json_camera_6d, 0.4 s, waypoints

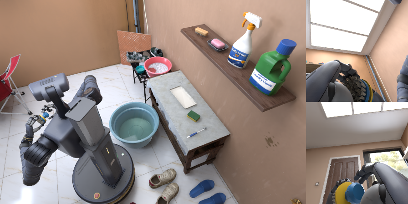R -827 98 1411, -48 65 -59, -35 -75 -56, 56, tips 15 11 124, 23 83 126, 6 83 125, -10 40 66, -22 39 59. L -850 138 1375, 53 -65 54, 11 69 72, 55, tips 15 -12 125, 21 -80 125, 4 -83 125, -12 -79 122, -27 -78 110. Base. Camera 1847, -1 -65 -76
{"right": {"position": [-0.827, 0.098, 1.411], "rotation": [0.806, 0.065, -0.589, -0.347, -0.754, -0.557], "gripper": 0.056, "thumb": [0.015, 0.011, 0.124], "index": [0.023, 0.083, 0.126], "middle": [0.006, 0.083, 0.125], "ring": [-0.010, 0.040, 0.066], "little": [-0.022, 0.039, 0.059]}, "left": {"position": [-0.850, 0.138, 1.375], "rotation": [0.842, 0.318, -0.436, 0.111, 0.689, 0.716], "gripper": 0.055, "thumb": [0.015, -0.012, 0.125], "index": [0.021, -0.080, 0.125], "middle": [0.004, -0.083, 0.125], "ring": [-0.012, -0.079, 0.122], "little": [-0.027, -0.078, 0.110]}, "base": [0.000, 0.000, 0.000]}

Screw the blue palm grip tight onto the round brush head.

{"right": {"position": [-0.827, 0.098, 1.411], "rotation": [0.872, 0.433, -0.229, 0.103, -0.620, -0.778], "gripper": 0.056, "thumb": [0.016, 0.012, 0.124], "index": [0.023, 0.083, 0.126], "middle": [0.006, 0.082, 0.125], "ring": [-0.010, 0.040, 0.066], "little": [-0.021, 0.039, 0.059]}, "left": {"position": [-0.851, 0.134, 1.370], "rotation": [0.476, -0.305, -0.825, 0.729, 0.662, 0.176], "gripper": 0.040, "thumb": [0.014, -0.028, 0.123], "index": [0.021, -0.075, 0.125], "middle": [0.004, -0.077, 0.125], "ring": [-0.011, -0.076, 0.121], "little": [-0.027, -0.078, 0.110]}, "base": [0.000, 0.000, 0.000]}
